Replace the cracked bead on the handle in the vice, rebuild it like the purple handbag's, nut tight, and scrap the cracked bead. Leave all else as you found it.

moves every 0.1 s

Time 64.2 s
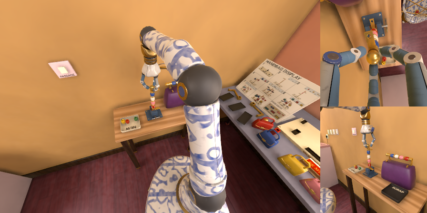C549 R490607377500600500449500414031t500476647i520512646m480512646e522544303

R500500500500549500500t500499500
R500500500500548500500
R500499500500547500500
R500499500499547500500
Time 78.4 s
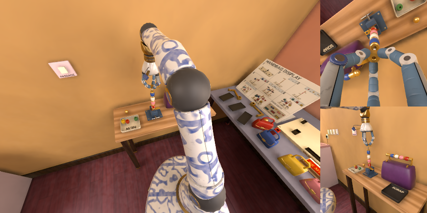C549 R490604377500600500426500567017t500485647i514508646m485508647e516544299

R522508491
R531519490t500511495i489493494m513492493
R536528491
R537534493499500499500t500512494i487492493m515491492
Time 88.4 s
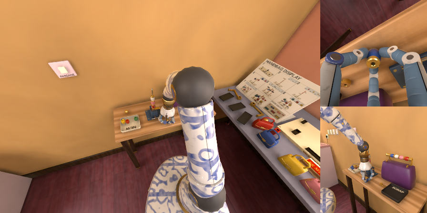C549 R512666360500600500426500567021t500481645i517509645m485509646e519545303

Rt500501500i499500500m501500500
R500500500500501500500t500499500i501500500m499500500
Rt500498500i501501500m499501500
Rt500498500i501501500m498501500
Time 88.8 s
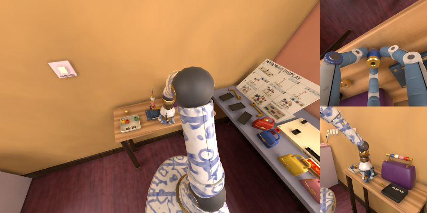C549 R512666360500600500427500569026t500479646i519511646m483510646e519545302

Rt500497500i502501500m498501500
Rt500496500i503502500m497502500
R500498500t500497500m496502500
R500488500500499500500t500498500m496502500
R500477500t500498500i502501500m496502500
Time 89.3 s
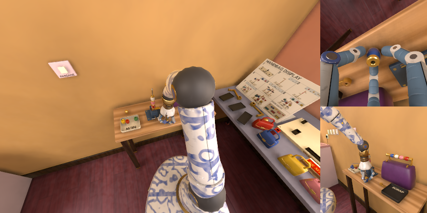C549 R512664360500600500427500568033t500475646i522512646m479512646e520544301

R499464499
R496454499
R493450501
R491449503
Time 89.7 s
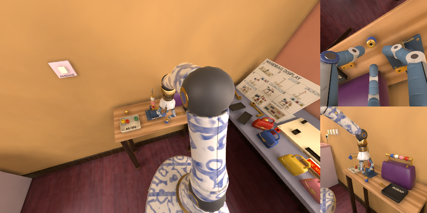C549 R510645360500600500427500568037t500474646i523513646m477514646e523539292

R488449506
R486450508
R483451511
R481453514
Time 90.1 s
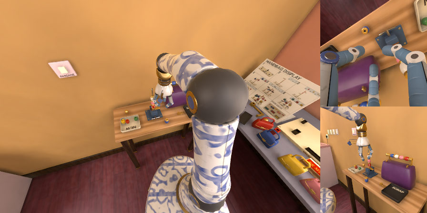C549 R504623364500600500427500568037t500473646i523513646m477514646e525537288

R478457519
R475462523500499500500
R474473524
R476486521
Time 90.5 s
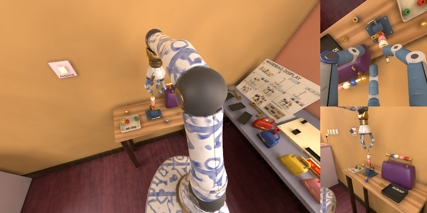C549 R494607373500600500426500568037t500473646i523513646m477514646e520541295

R483501516e485512517
R490515510
R495525504
R499532502
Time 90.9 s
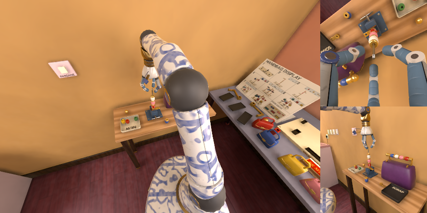C549 R489612377500600500426500567037t500473646i523513646m477514646e515545300

R500534501
R500533500
R500527500
R500521500
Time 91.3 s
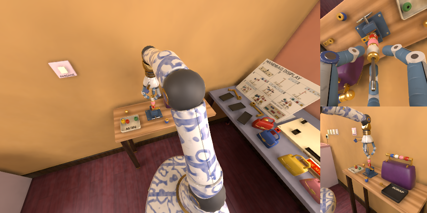C549 R489626378500600500426500567037t500473646i523513646m477514646e514546302

R500511500
hold
hold
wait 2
Rt500504500i497498500m504498500
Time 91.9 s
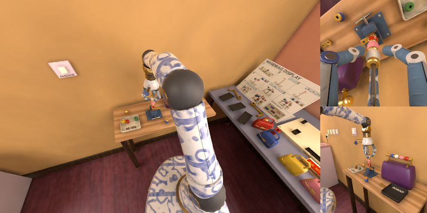C549 R489629378500600500426500567037t500474646i523513646m477514646e514546302

hold
Ri497498500m504498500
Rt500504500i496499500m504497500
Ri496499500
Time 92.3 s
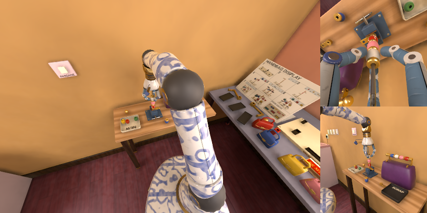C549 R489629378500600500426500567027t500479646i519511646m482511646e514546302

Rt500504500i497498500m504497500
Rt500499500i497498500m504498500
Rt500499500i501500500m501500500
Rt500505498i494497497m506496497
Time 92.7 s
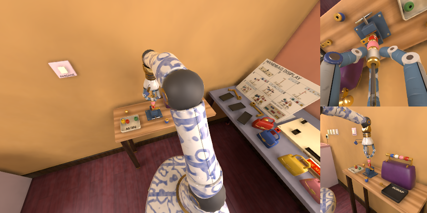C549 R489629378500600500426500567025t500478646i518510646m483510647e514546302

Rt500511496i488493494m512493493
Rt500514495i484491492m516491491
hold
R500495500t500512495
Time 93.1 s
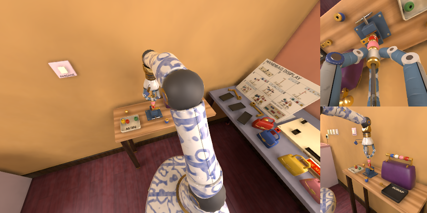C549 R489629378500600500426500567021t500481646i516509646m485509646e514546302

R500487500
R500479500
R500474500
R500473500
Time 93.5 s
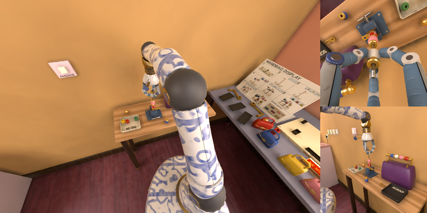C549 R489619378500600500426500567021t500481646i516509646m485509646e515545301

R501473499
R501473499
R500473499
R500474499
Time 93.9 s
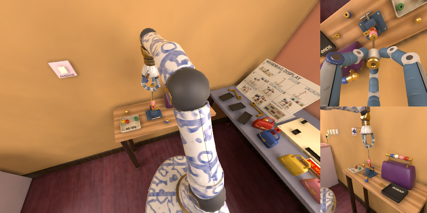C549 R489607378500600500426500567021t500481646i516510646m485509646e516545300

R499478499
R495487498
R488497495
R480510495
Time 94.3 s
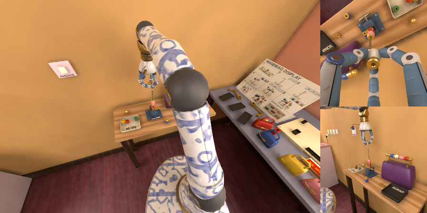C549 R485603376500600500426500567021t500481646i516510646m485509646e515545300

R472522499
R469532505
R471537510
R474540511e480518514
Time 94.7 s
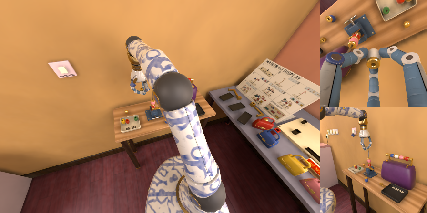C549 R473618379500600500426500567021t500481646i516510646m485509646e509550304

R477543511
R481544511
R484546510
R487547508
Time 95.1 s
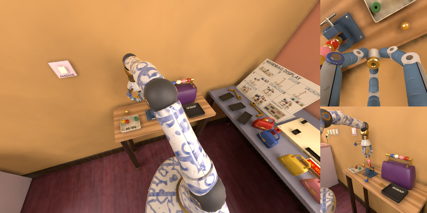C549 R464638383500600500426500567021t500481646i516510646m485509646e501559311

R490548506t500512494m514492493
R493545504
R496541501
R499534500
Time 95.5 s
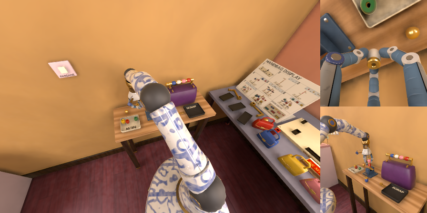C549 R462656384500600500426500567021t500481646i516510646m485510646e497566316

R500524500
R500517500
R500513500
R500509500
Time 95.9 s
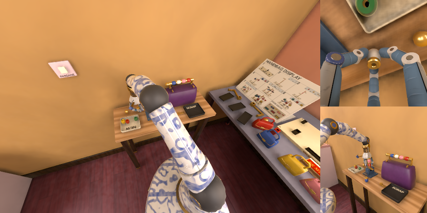C549 R462665384500600500426500567021t500481646i516510646m485510646e496569317

hold
hold
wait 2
R500500500500501500500t500509496i489493495m510493495
Rt500503499i496498499m504498499
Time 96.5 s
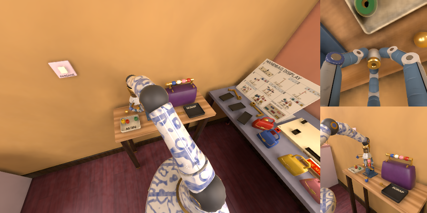C549 R462666384500600500427500568021t500481646i516510646m485510646e496570318

R500500500500501500500t500499500i501500500m499500500
Rt500499500i501500500m499501500
R500499500t500498499i501501499m499501499
Rt500498499i502501499m498501499
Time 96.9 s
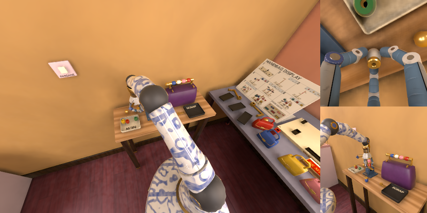C549 R462666384500600500427500569026t500479646i518511646m483511646e496570318

Rt500495500i504503500m495503500
R500498500i505502501m495503501
R500492500500499500500m495502501
R501485500
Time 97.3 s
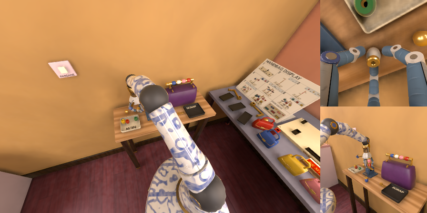C549 R462664384500600500427500568035t500475646i522513647m479513647e496569317

R501479499t500499500
R500476499
R500479500
R501486500
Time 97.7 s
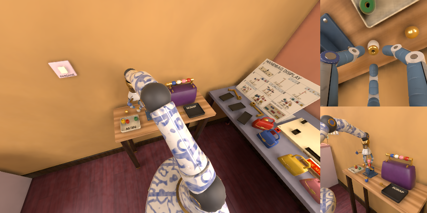C549 R462655384500600500427500568037t500474646i523513647m477514647e498566315

R501492500
R500497500
hold
hold
Rt500505502i503502500m497502500
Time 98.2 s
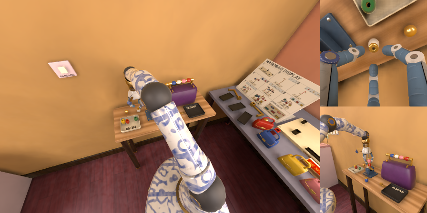C549 R462653384500600500427500568037t500474646i523513647m477514647e498565315

Rt500506501
Rt500513495
Rt500515493
Rt500514493
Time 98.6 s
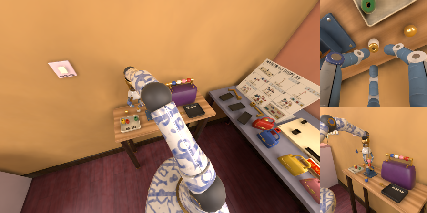C549 R462653384500600500427500568033t500486643i526515647m474515647e498565315

Rt500513492
Rt500513491
Rt500512491
Rt500511491
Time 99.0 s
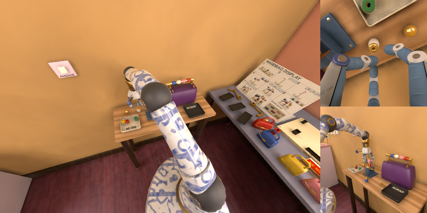C549 R462653384500600500427500568025t500500634i526515647m474515647e498565315

Rt500509492
Rt500508493
Rt500509490
R500498499500499500500t500508492
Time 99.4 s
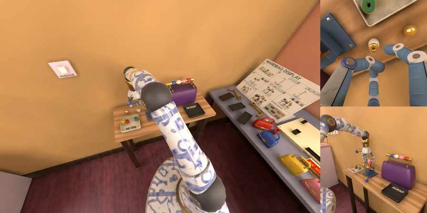C549 R462653384500600500427500568033t500514623i526515647m474515647e498565315

R502493494501499502500t500508492
R504488487503498504500t500508492e507477482
R510483476507497507500t500507492
R516481466509496510500t500505494
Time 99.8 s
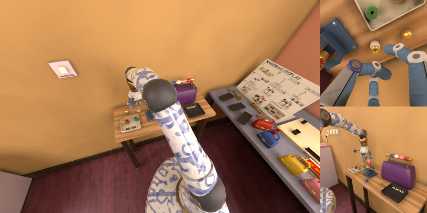C549 R464649378494600506425491565040t500524613i526515647m474515647e502555307

R524481460510495512500t500503496
R530483461510495513500t500501497
R537485466509495513500t500501497
R543487474509495513500
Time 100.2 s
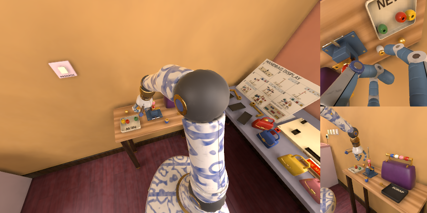C549 R476641362473594521424466556042t500527608i526515647m474515647e522537287

R546491486508495513500t500501497
R545495499507495512500
R540501514507494511500t500500497
R532505524507495511500t500500497
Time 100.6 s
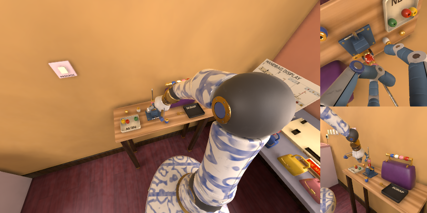C549 R494638362454584529429446545043t500527605i526515647m474515647e534534281

R519507528507496510500t500500497
R506508527506496508500t500501497
R494506521504498506500t500501499
R486502514502499503500
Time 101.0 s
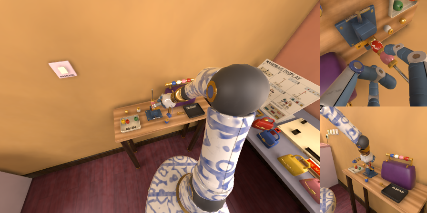C549 R498641372442575532435434537043t500528601i526515647m474515647e536538292

R484499509t500500501
R486499507t500500501
R492500504
hold
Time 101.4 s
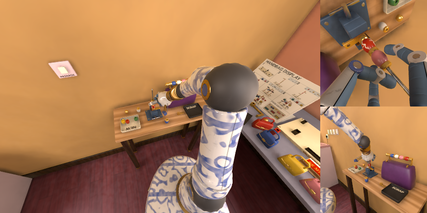C549 R492641376442575532435433536043t500528603i526515647m474515647e534539295

hold
hold
R500500499
R500500497
hold
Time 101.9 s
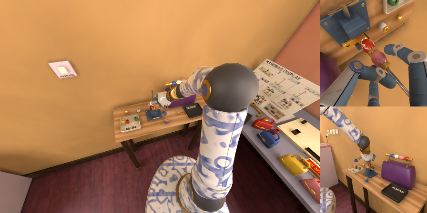C549 R492641375442574533435433536043t500528603i526515647m474515647e534539295

hold
hold
Ri496498501m504497501
Rm503498501
Rt500500499m503498501
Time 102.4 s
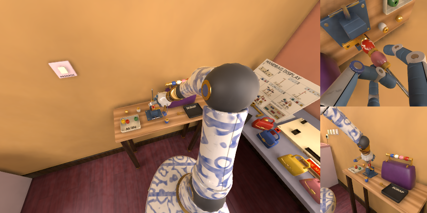C549 R492641375442574533435433536040t500528603i524514648m476514648e534539295

Ri496498501m504498501
Ri496497500m504497500
Rt500500501i495497500m505497500
Rt500500501i494497499m506496499
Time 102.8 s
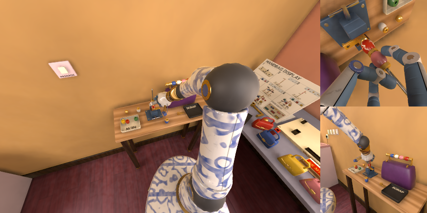C549 R492641375442574533435433536034t500528602i520511648m480512648e534539295

Ri494497499m506497499
Ri494497498m506497498
Rt500500499
hold
Rm506498498
R501500500
R500498500
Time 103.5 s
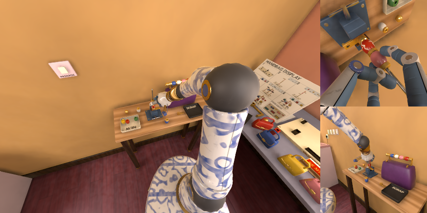C549 R492641375442574533435433536033t500528602i519510648m480511649e534539295

R499495501
R500488500
R500482500
R500476500
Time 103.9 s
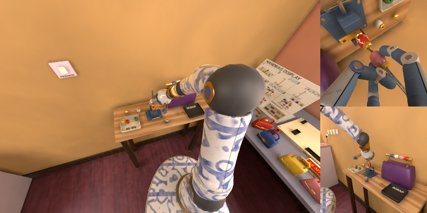C549 R492635375442574533435433536032t500528602i519509648m480510649e534538292

R500473499
R500471499
R500471499
R501471499
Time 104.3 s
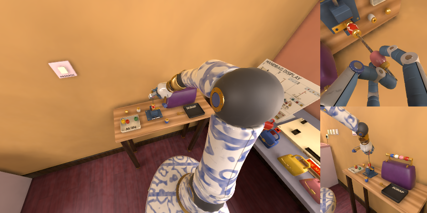C549 R492622375442574533435433536032t500528602i519510648m480510649e535535285

R501471499500500501500
R500471499
R500471500
R501473499
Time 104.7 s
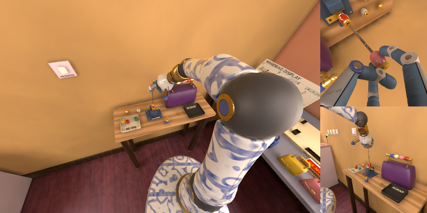C549 R492610375442574533436433537032t500528602i519509648m480510649e536534279

R502477499
R506484500
R512493501
R522507501
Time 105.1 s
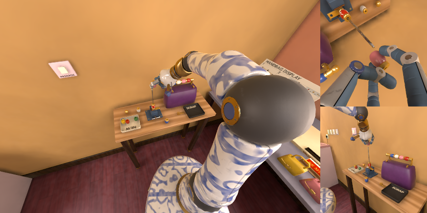C549 R496604376441574533436433536032t500528602i519509648m480510649e537533277

R530520501
R532532501
R530541500
R526546499500500499500
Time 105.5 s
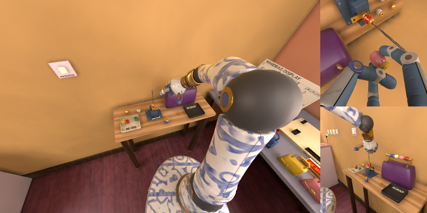C549 R509620375441574533436432536032t500528602i519509648m480510649e538534282

R523547499
R521548499e501510527
R519549500
R515549500
